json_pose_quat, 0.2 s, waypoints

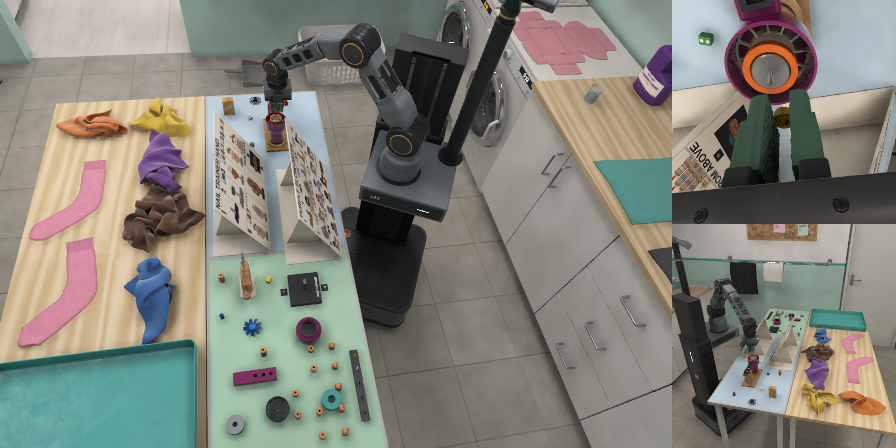R -38 -484 198, -1 0 -100, -44 90 0, 12. Base. Camera 1158 18 1347, -55 -11 -83, -29 95 7
{"arm": {"position": [-0.038, -0.484, 0.198], "rotation": [0.003, 0.228, -0.974, 0.002], "gripper": 0.012}, "base": [0.000, 0.000, 0.000]}

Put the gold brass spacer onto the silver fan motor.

{"arm": {"position": [-0.039, -0.496, 0.180], "rotation": [0.004, 0.228, -0.974, 0.004], "gripper": 0.007}}
